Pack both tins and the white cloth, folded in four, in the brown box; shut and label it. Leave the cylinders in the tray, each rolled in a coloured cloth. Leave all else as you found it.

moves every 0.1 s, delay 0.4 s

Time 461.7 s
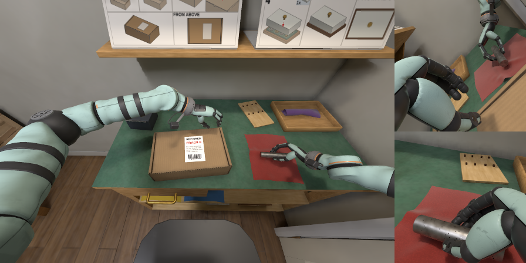C553 R583628316437577507512500599019t512525604i517557605m503556604e635551238 L516601335539592502408539497028t512481604i518440605m503440605e414564299 E500543

R499503498500497501500
R500502499500498501500
R500501499
R499500499500499500500
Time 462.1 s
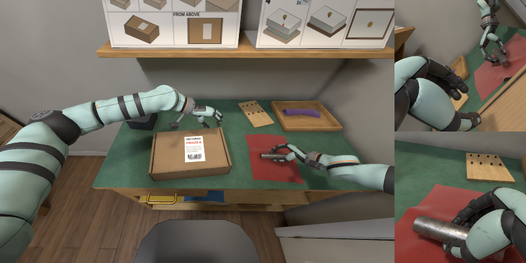C553 R583631316434575504506500600019t512525604i517557605m503556604e634550242 L516601335539592502408539497028t512481604i518440605m503440605e414564299 E500543

Ri500479492m501490496
hold
hold
Rt502524491i500482494m501492497
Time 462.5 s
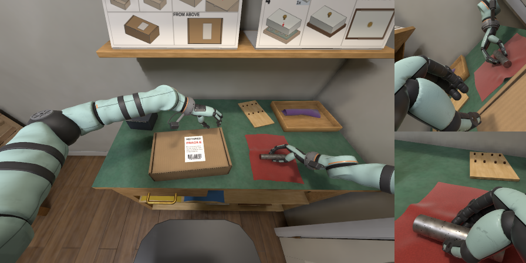C553 R583632316433574502503500600019t512525604i517557605m503556604e634551243 L516601335539592502408539497028t512481604i518440605m503440605e414564299 E500543

Rt502522492i500484495m501493497
Rt501517495i501487496m501495498
Rt501513496i501490497m500496498
R499499498t501507498i500495499m500498499
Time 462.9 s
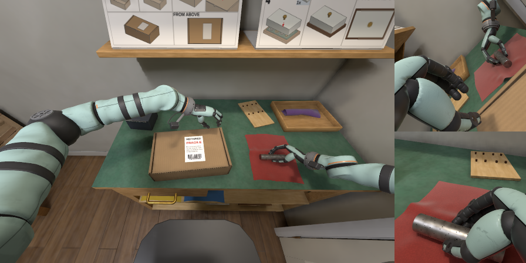C553 R583632316433574502502500600019t512525604i516557605m503556604e634551243 L516601335539592502408539497028t512481604i518440605m503440605e414564299 E500543

Rt501501500i499500500m500499500
Rt501499500i499502500m500501500
Ri499501500
Ri499501500m500501500
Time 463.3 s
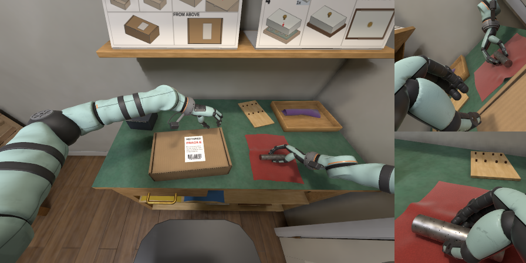C553 R583632316433574502502500600020t511523604i518556605m504556604e634551243 L516601335539592502408539497028t512481604i518440605m503440605e414564299 E500543

Rt500499500i499501500m500501500
Rt500498500i500503500m500503500
Rt500497500m500504500
Rt500498500i500501500m500503500
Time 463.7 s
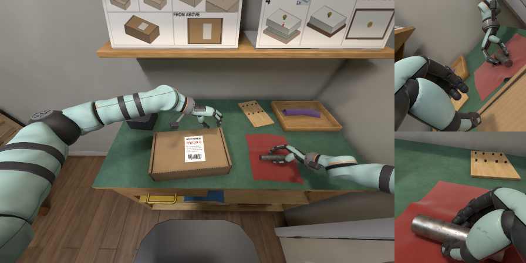C553 R583632316433574502502500600024t512522604i517558605m504558604e634551243 L516601335539592502408539497028t512481604i518440605m503440605e414564299 E500543

Ri500499500m500501500
Rt500496500i500501500m500503501
Rt501497500i501502500
Rt501495500i501504500m500505501
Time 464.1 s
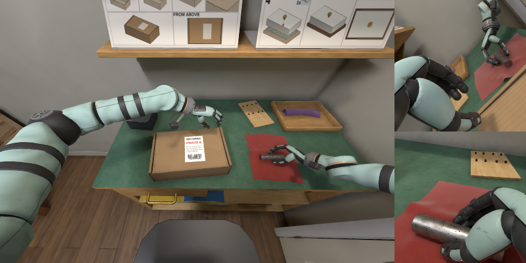C553 R583632316433574502502500600028t512520604i516561605m504561604e634551243 L516601335539592502408539497028t512481604i518440605m503440605e414564299 E500543

Rm500506500
Rm499506500
Rm499505500
hold
hold
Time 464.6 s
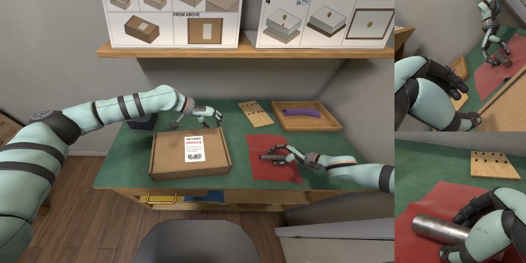C553 R583632316433574502502500600035t512516604i517563605m504563605e634551243 L516601335539592502408539497028t512481604i518440605m503440605e414564299 E500543

R500495499500500498500t500499500i500501500m500504501
R500491499500500496500t500498500i500502500m500504501
R499488499500500493500m500500501
R498487499499501490500m500496500
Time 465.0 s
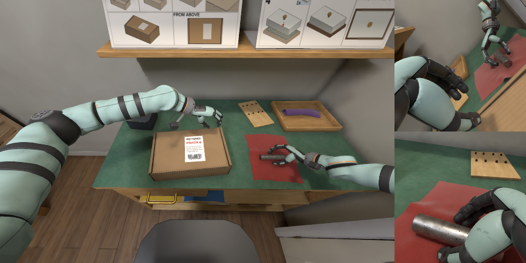C553 R583632316433574502502500600039t513514604i517564605m503567605e634551243 L516601335539592502408539497028t512481604i518440605m503440605e414564299 E500543

R497487500498501488500
R497489500498501487500
R497490499498501486500
R496491498498500486500
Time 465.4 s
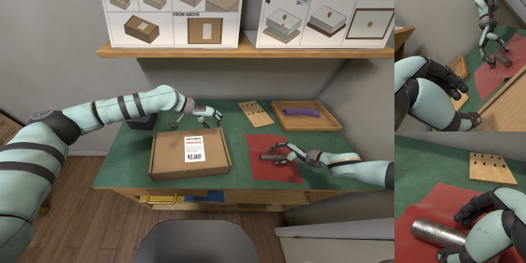C553 R583628316441581501503500600042t513512604i517566605m503569606e634545243 L516601335539592502408539497028t512481604i518440605m503440605e414564299 E500543

R496492498498500486500
R496494498499500486500t500501500m500499500
R495494497499500486500i500499500e497495509
R495494497499501486500i501500500
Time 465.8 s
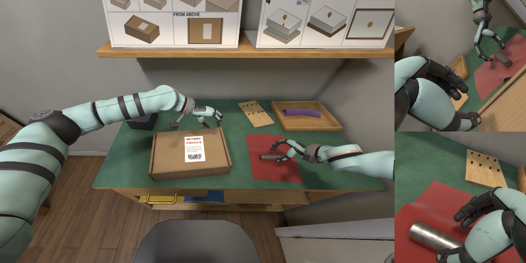C553 R583625317459591500504502600041t513512604i517566605m503567606e632537246 L516601335539592501408539497028t512481604i518440605m503440605e414564299 E500543

R496495498499501487500t500505500i500497500m500498500
R496496498499500488500t500501500i500499500m500499500
R497496498500500490500i500499500
R498497498500500493500
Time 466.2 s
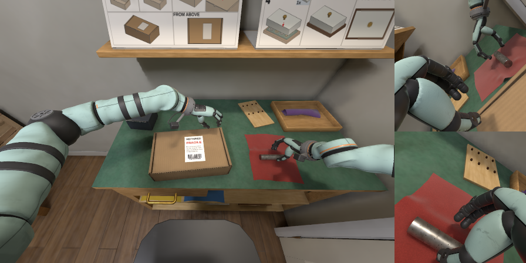C553 R582623316479598498506503600040t513513604i517566605m503566606e631535249 L516601335539592502408539497028t512481604i518440605m503440605e414564299 E500543

R498498498
hold
hold
hold
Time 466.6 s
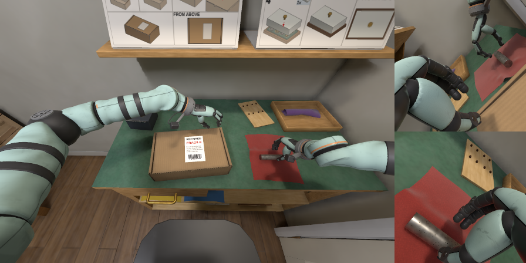C553 R582622315494600497507503600038t513514604i518564605m503565605e630535252 L516601335539592502408539497028t512481604i518440605m503440605e414564299 E500543

hold
hold
R499499500
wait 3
R499499495t500501500m500499500
R499500491501501499500i500499500
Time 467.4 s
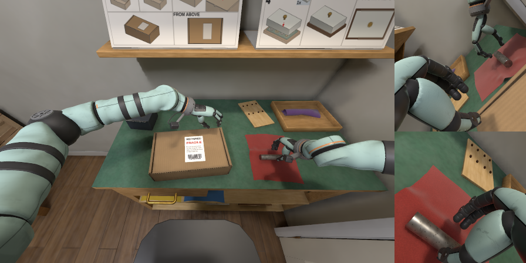C553 R582622315494600497506503600038t513514604i518564605m503565605e630535253 L516601335539592502408539497028t512481604i518440605m503440605e414564299 E500543

R498501488501500497500t500504500i500497500m500498500
R498502486501500497500t500502500i500498500m500498500
R499503485502500498500t500504500i500498500
R499504484502500498500t501508499i500495499m500496499
R499505485501500498500t500501500i500499500m500499500
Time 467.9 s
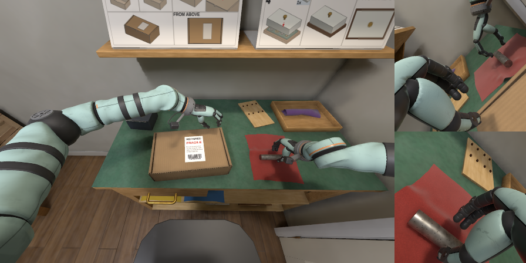C553 R582623313495600498507502600037t513515604i518564605m503564605e630536252 L516601335539592502408539497028t512481604i518440605m503440605e414564299 E500543

R499506486501500499500
R499508487501500499500
R499508488501500499500
R499508490501500500500
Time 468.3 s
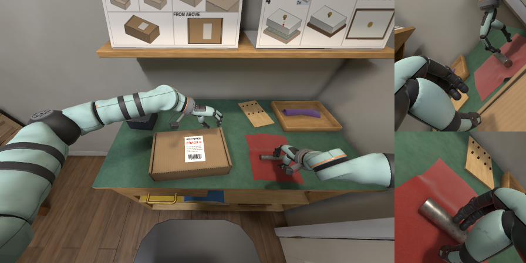C553 R582625307499600500507500600028t513520604i518560605m503561605e631537250 L516601335539592502408539497028t512481604i518440605m503440605e414564299 E500543

R499509492
R499507494501500500500
R499505497
hold
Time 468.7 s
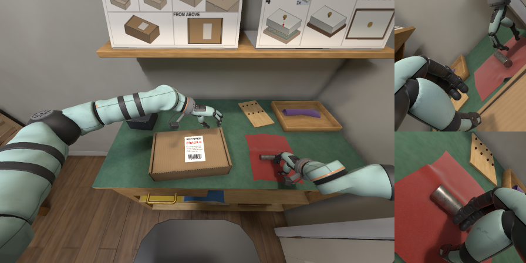C553 R582629302500600502507498600030t513518604i518561605m503561605e631539250 L516601335539592502408539497028t512481604i518440605m503440605e414564299 E500543

hold
hold
R499499499
R499500499
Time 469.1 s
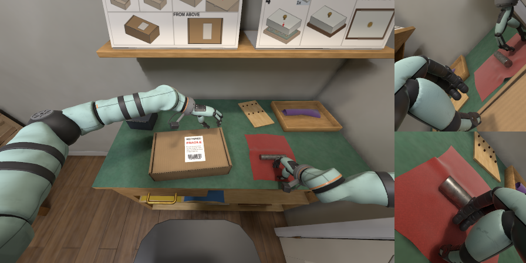C553 R582633300500600503507497600031t513518604i518561605m503561605e631541251 L516601335539592502408539497028t512481604i518440605m503440605e414564299 E500543

R500500499
R500500499
R499500499
hold
hold
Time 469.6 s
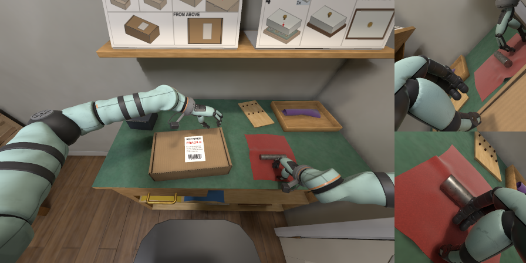C553 R582633300500600503507497600031t513518604i518561605m503561605e631542251 L516601335539592502408539497028t512481604i518440605m503440605e414564299 E500543

hold
hold
R499500499
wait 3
Rt501499501
hold
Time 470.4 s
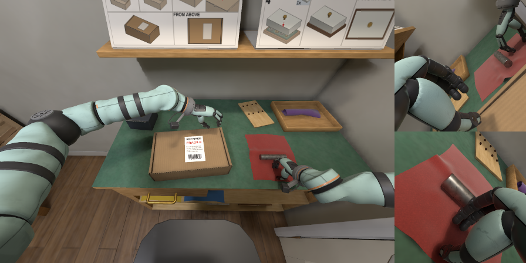C553 R582633300500600503507497600030t512518604i518561605m503561605e632542251 L516601335539592502408539497028t512481604i518440605m503440605e414564299 E500543

hold
R500501499
Rt502498500
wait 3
R499500499
R499500500t501501500i500499500m500499500
Rt501507499i500495499m500497499
R499500501t500504500i500496500m500496500
R500500502t501506499m500498499
R500500502t501499500m500499500
R500500502t501503500
R500500503t501508499i500496499m500498500
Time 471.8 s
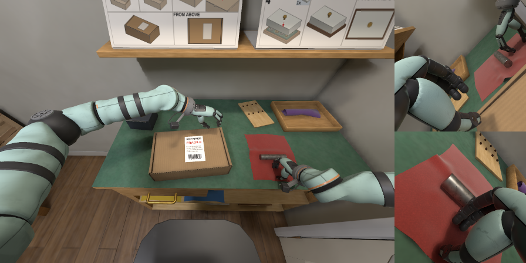C553 R582633300500600503507497600028t512518604i518559605m503560605e631542251 L516601335539592502408539497028t512481604i518440605m503440605e414564299 E500543

Rt501505500i500496500m500496500
R500500502t501502500i500496500
R500500503i500497501m500496501
Ri500496500m500496500
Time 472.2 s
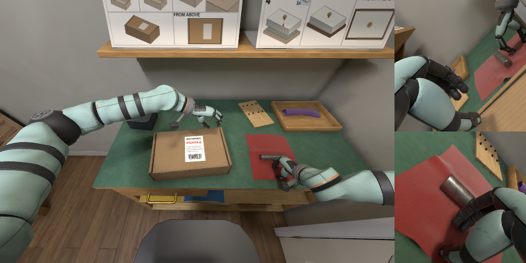C553 R582633301500600503507497600028t512517605i518557605m503558605e631542252 L516601335539592502408539497028t512481604i518440605m503440605e414564300 E500543

R500500502m500496500
R500500502i500496500m500495500
R500500502t501508499i500497499m500499500
R500500502t501515498i500494498m500498499
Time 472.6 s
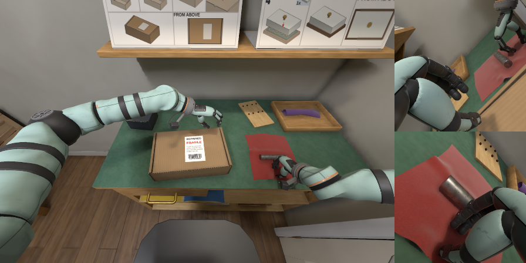C553 R582633302500600503507497600024t512516605i518552606m503554605e631542252 L516601335539592502408539497028t512481604i518440605m503440605e414564300 E500543

R500500503t501504500i500496500m500496500
hold
Ri500498501m500496501
Ri500495500m500495500
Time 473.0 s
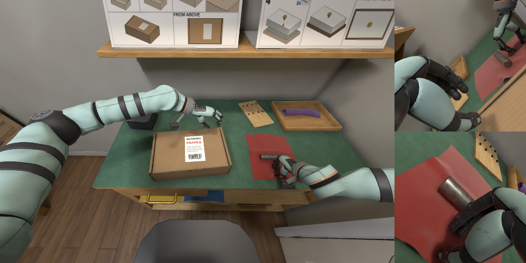C553 R582633303500600503507497600021t512516605i518548605m503550605e631542253 L516601335539592502408539497028t512481604i518440605m503440605e414564300 E500543

Rm500495500
Ri500495499m500494500
Rt500504500i500497499
Rt501512498i499495498m500498498
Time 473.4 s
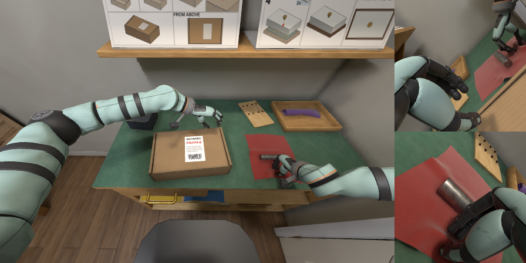C553 R582633304500600503507497600013t512519605i518544605m503546606e631542253 L516601335539592502408539497028t512481604i518440605m503440605e414564299 E500543

Rt500506499i500498499m500497499
Rt501507499m500498499
Rt501511498i500497499m500496499
Rt502519495i499492496m501494497
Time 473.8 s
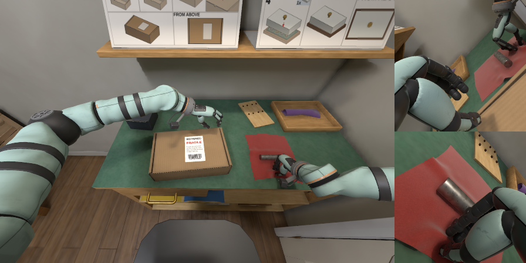C553 R582633304500600503507497600008t512519605i518539604m503540606e631542253 L516601335539592502408539497028t512481604i518440605m503440605e414564299 E500543

Rt502522493i498490495m501493496
R500500500t502521493
hold
R500499499
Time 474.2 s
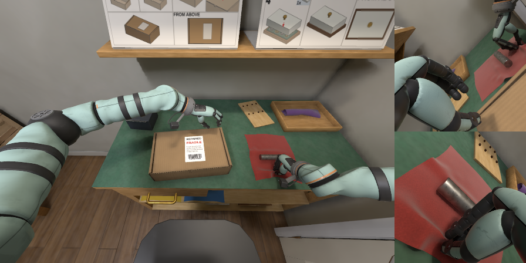C553 R582633304500600503507497600000t512525605i517536603m503538605e631542253 L516601335539592502408539497028t512481604i518440605m503440605e414564299 E500543

hold
R500499500
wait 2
R499498500m500494497
hold
